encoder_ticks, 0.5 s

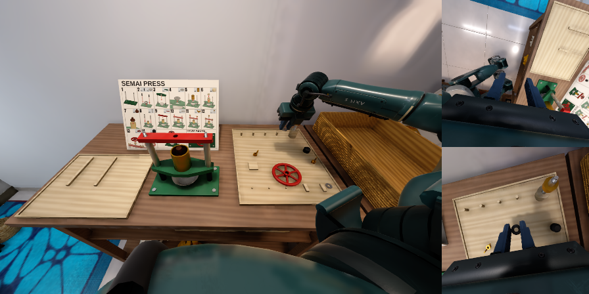R joints 114 83 -115 102 -103 72 46, 467 -488 118, 34 -16 -93, -40 -91 1, 20. L joints 119 65 -81 119 -61 113 -53, 326 271 301, 0 0 -100, 91 -41 0, 42. Torso joints 291. Base. Head -24 42. Camera 106 -34 466, 68 -30 -67, -41 -91 0
3341,2988,738,3214,870,2869,2569,20,3399,2784,1124,3400,1359,3336,1446,42,291,0,0,2048,1776,2525

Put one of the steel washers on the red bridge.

3428,2842,775,3328,935,3008,2796,17,3400,2784,1125,3399,1360,3337,1446,42,290,0,0,2048,1776,2525
